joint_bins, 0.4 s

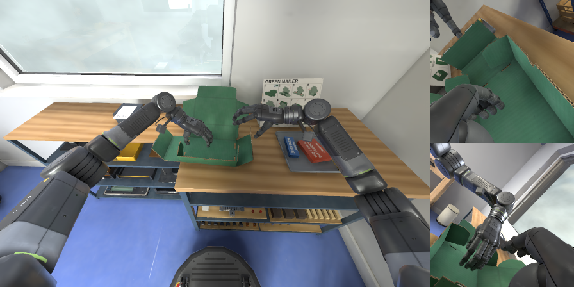R joints 53 39 -33 89 111 -63 -58, 540 -117 153, 19 56 -81, 12 80 58, 96, tips 16 -10 124, 21 98 126, 4 104 125, -12 104 122, -28 103 103. L joints 74 26 -62 70 96 -77 -61, 559 78 48, 5 -2 -100, 10 99 -2, 78, tips 15 -1 124, 21 -93 125, 4 -93 125, -12 -93 122, -28 -95 107. Torso joints 232. Base. Head 0 42. Camera 126 -1 519, 68 0 -74, 0 -100 0

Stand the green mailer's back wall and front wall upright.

151 128 108 130 113 122 149 232 127 130 129 128 128 128 128 127 128 128 126 128 128 126 129 148 133 131 131 136 121 170 207 128 128 128 128 128 128 128 128 128 128 128 128 128 128 128 128 128 128 128 128 128
